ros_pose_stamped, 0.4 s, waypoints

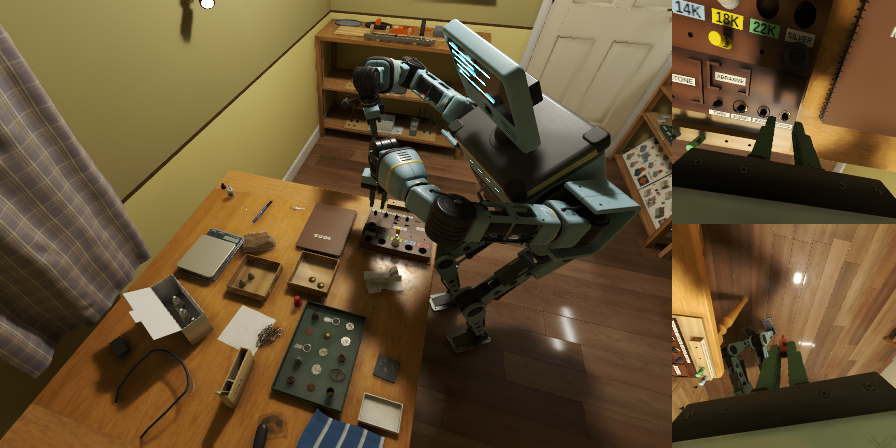R 392 -378 162, -20 3 -98, -16 -99 0, 11. L 467 -106 69, 1 1 -100, 84 -54 0, 24. Base. Camera 806 665 843, -17 -67 -72, -97 25 0
right_pose: {position: {x: 0.3923, y: -0.3776, z: 0.1624}, orientation: {x: -0.992, y: 0.081, z: 0.101, w: 0.007}}
right_gripper: {position: 0.0109}
left_pose: {position: {x: 0.4673, y: -0.1056, z: 0.0686}, orientation: {x: -0.877, y: -0.480, z: -0.005, w: 0.001}}
left_gripper: {position: 0.0242}
base: {forward: 0.0000, left: 0.0000, turn_left: 0.000}

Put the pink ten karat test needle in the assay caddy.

right_pose: {position: {x: 0.3874, y: -0.3072, z: 0.1538}, orientation: {x: -0.995, y: 0.008, z: 0.101, w: -0.001}}
right_gripper: {position: 0.0081}
left_pose: {position: {x: 0.4830, y: -0.0532, z: 0.1180}, orientation: {x: -0.879, y: -0.476, z: -0.001, w: 0.001}}
base: {forward: -0.0001, left: -0.0001, turn_left: 0.000}
